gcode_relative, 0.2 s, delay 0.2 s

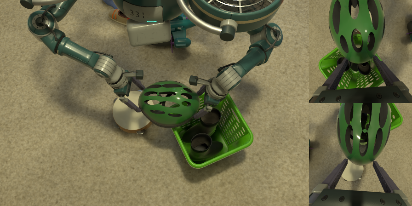R 297 4 320, -3 38 -92, 100 8 0, 80. L 279 218 324, 2 -31 -95, -100 -8 1, 80. Camera 726 217 1344, -38 -14 -92, -23 97 -5

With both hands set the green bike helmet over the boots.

T1 G91 G1 X2.5 Y32.8 Z-6.1 A2.6 B0.3 C-3.2 S80.0
T2 G91 G1 X13.3 Y33.2 Z-5.5 A1.8 B0.0 C-3.2 S79.9
